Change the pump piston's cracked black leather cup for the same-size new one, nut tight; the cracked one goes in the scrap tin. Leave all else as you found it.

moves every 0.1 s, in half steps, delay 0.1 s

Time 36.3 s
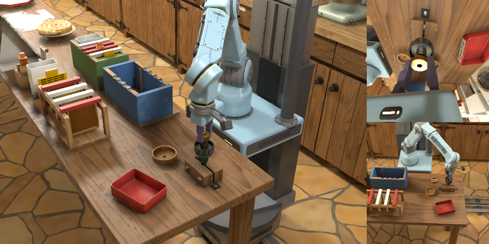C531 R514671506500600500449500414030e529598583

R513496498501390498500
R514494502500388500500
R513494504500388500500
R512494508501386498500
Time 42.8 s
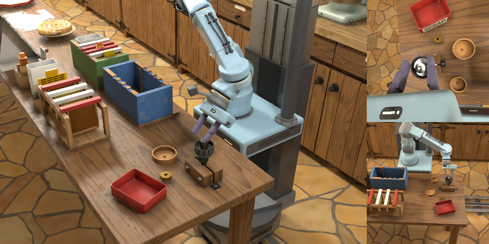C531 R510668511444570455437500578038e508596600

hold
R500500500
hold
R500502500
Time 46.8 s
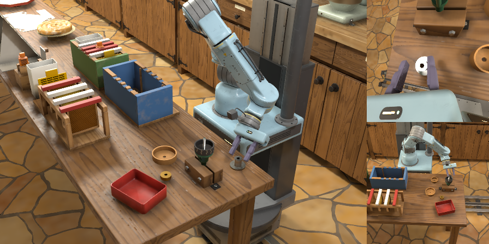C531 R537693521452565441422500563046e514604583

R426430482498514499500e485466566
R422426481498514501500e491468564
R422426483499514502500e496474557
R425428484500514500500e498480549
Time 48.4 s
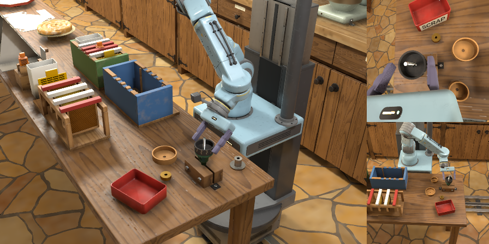C531 R510678514441564450435500576072e507597599

R507506492500500500460
R503500497500500500460
R503500497500500500460
R503500497500498500460
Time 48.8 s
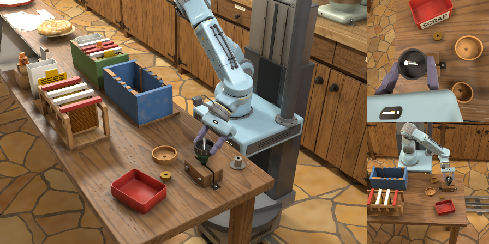C531 R511679513441564450435500576055e507599596

R501500498501498498490
R500500500501500498490
R500500500500500500490
R500500500500500500490
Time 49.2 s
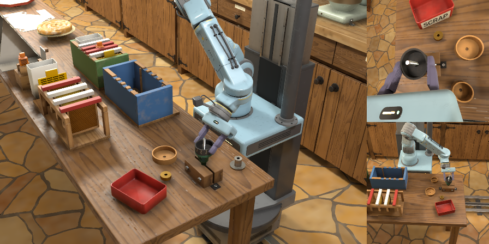C531 R511679513442564450435500576051e507599596

R500500500500500500490
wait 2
R500480500e499494510
R500460500
R500440500
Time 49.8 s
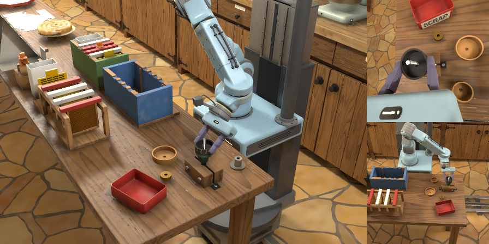C531 R511678513442564450435500576051e507598597

R499436498
R489448495501502498500
R476470489503504497500
R447496476507510492500e470520489
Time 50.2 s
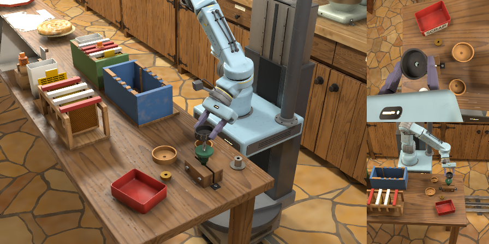C531 R510665512442564450435500576051e511593603

R423516465510516486500e448540470
R406534458511520483500e444552458
R406538458511520484500e448556456
R410546459509518484500e452560452
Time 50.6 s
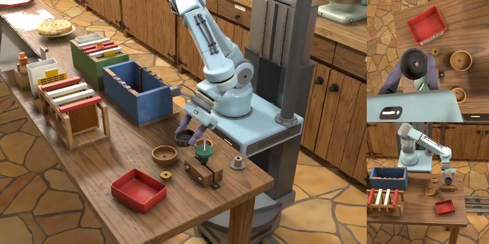C531 R495668505443573462444500583051e502601598

R412554459509518484500e454566451
R418560461509516484500e458570450
R423560463506516485500e464570452
R436550469506512487500e472560460
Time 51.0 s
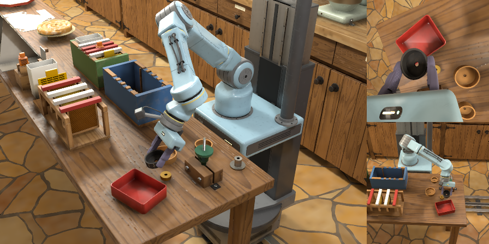C531 R476679496449582475456500590051e492615587

R454538478505508491500e481546472
R476520489501504496500
hold
hold
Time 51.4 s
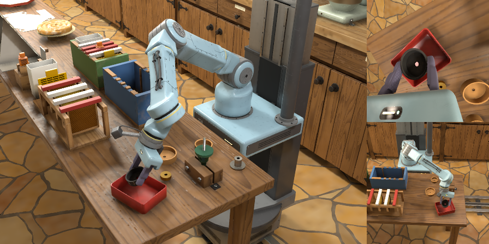C531 R465688491453586481462500593051e488625581

hold
R500516500
R501534498
R501548498
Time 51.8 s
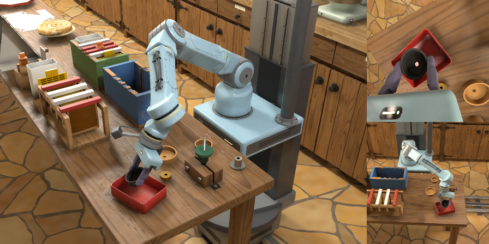C531 R466688491453586481462500593051e488625580

R502550501
R500540500
R500524500500500500515
R500512500
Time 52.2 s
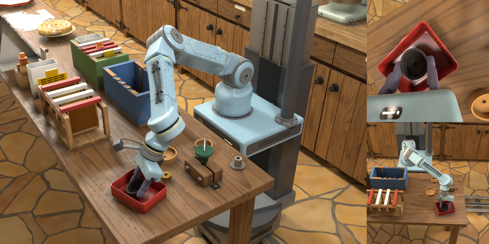C531 R465698491453586481462500593051e486629579

R500504500
hold
hold
hold
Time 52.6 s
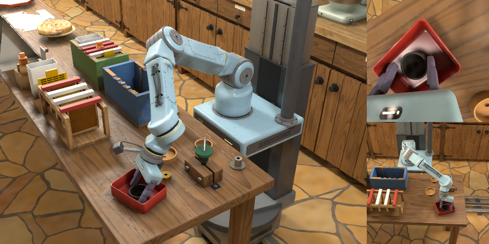C531 R466700491453586481462500593066e486630578

R499478502
R502456509500502500506e504480516
R517446526498502501500
R533452543498504506500
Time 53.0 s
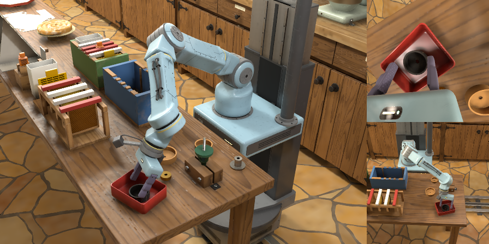C531 R466694492453586481463500593071e486628580

R549450558497504510500
R557454567497504510500e528430552
R561454574497506510500e532430553
R561454574497506512500e541432552
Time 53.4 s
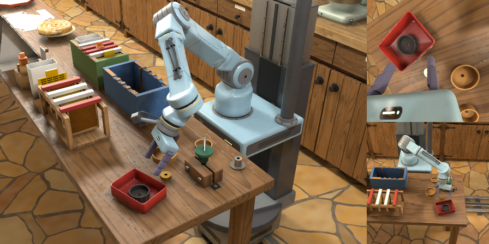C531 R477683506447582480465500594072e491614590

R562456573497506512500e547436552
R560456572497506510500e552440551
R561458574497506510500e559440553
R563464575497506512500e562446550
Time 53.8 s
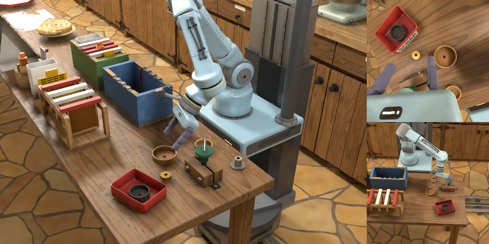C531 R490674522439577480469500595072e501600601

R565486578497506512500e559456540
R563512575497506510500e550470523
R555542566499506510500e528488496
R551566559499506510500e509508469
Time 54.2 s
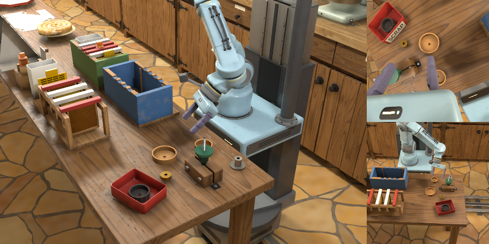C531 R504673538432571481473501596072e513590610

R542582548498504506500e493524448
R538582542498504506500e486532433
R529570536
R520550525501502504500
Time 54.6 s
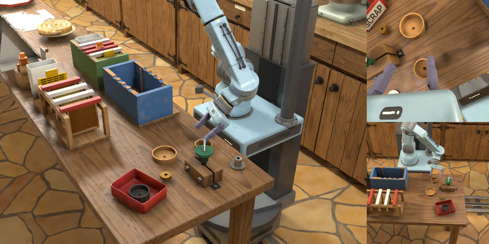C531 R512690549428567482476500597072e513594600

R511526514
hold
hold
R500514500
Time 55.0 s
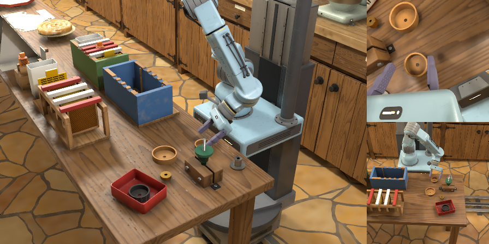C531 R514695551427566483477500597072e513598593

R500530500
R499536498
R499530498
R502520494
